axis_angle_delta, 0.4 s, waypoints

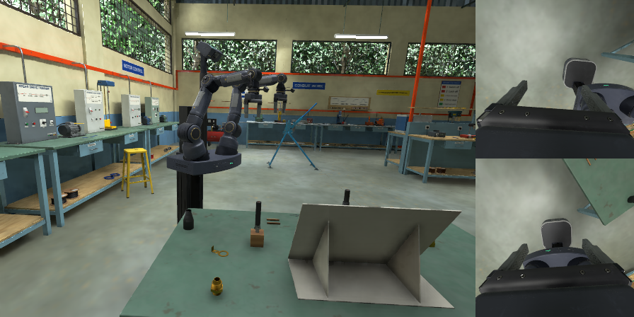R 378 -1 473, 0 0 -100, 0 -100 0, 110. L 314 422 500, 0 0 -100, 0 -100 0, 110. Base. Camera 1233 -1212 515, -61 77 -19, 78 62 3

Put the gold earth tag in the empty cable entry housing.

right position: -0.1 0.1 0.0; rotation: 0.51 -0.83 0.25 0.1
left position: -0.1 0.1 0.0; rotation: 0.44 -0.90 -0.06 0.1
base: 3.1 4.7 -1.6
